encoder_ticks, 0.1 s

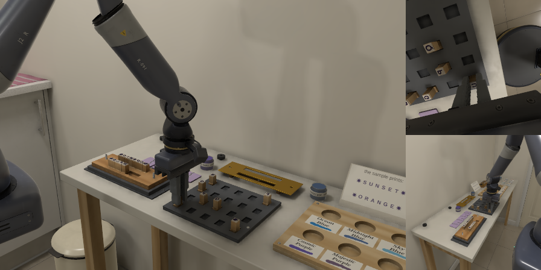R joints 28 48 97 0 35 54, 430 -198 33, 0 0 -100, -99 -13 0, 13. Torso joints 547. Camera -95 -801 493, 66 66 -36, 71 -70 1
2368,2592,3152,2048,2446,2664,13,547

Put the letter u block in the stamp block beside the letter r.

2368,2587,3153,2048,2450,2664,7,547
